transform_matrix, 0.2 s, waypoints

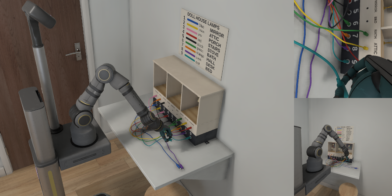R 475 -216 102, 21 -50 -84, 84 53 -10, 1, tips 15 29 90, 15 48 91, 5 38 53. Base. Camera -234 -1272 1189, 40 74 -54, 88 -47 0
matrix: -0.494 0.844 0.210 0.475 0.688 0.527 -0.499 -0.216 -0.531 -0.102 -0.841 0.102; gripper: 0.001; thumb: 0.015 0.029 0.090; index: 0.015 0.048 0.091; middle: 0.005 0.038 0.053
base: 0.000 0.000 0.000

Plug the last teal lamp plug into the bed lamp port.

matrix: -0.641 0.718 0.272 0.489 0.580 0.685 -0.441 -0.179 -0.503 -0.125 -0.855 0.112; gripper: 0.000; thumb: 0.017 0.044 0.082; index: 0.019 0.034 0.082; middle: 0.005 0.038 0.052
